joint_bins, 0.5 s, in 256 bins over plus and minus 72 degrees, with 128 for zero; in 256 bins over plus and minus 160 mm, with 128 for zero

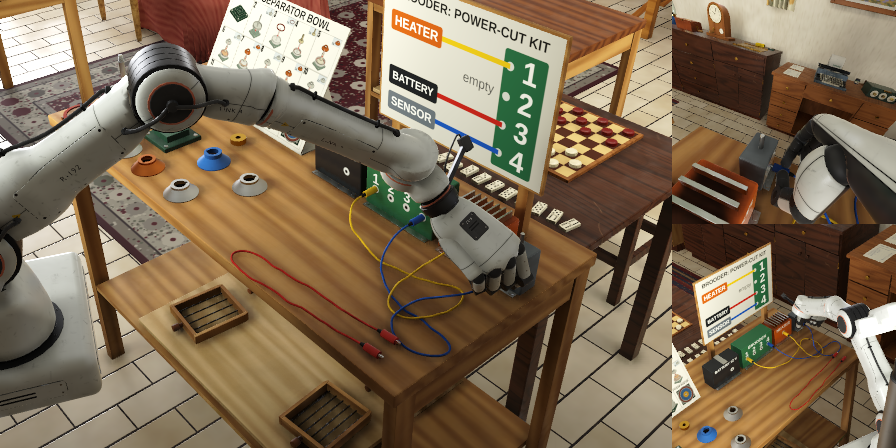R joints 2 49 72 -60 40 99, 879 -109 37, 34 14 -93, 37 -93 0, 0, tips 25 52 154, 26 79 157, 9 64 89, -15 62 79, -31 59 72. Torso joints 506. Base. Camera 236 -1036 951, 27 76 -59, 94 -34 0

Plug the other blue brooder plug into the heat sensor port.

127 130 125 129 129 127 1 128 128 128 128 128 128 128 128 128 128 128 128 128 128 128 128 128 128 128
